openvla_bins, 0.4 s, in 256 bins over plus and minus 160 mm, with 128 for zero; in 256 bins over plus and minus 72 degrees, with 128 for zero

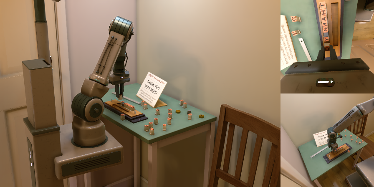R -114 8 2221, 1 94 34, -81 21 -55, 15. Base. Camera 843, 0 -94 -34

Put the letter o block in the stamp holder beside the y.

129 140 132 128 126 128 28 128 128 128
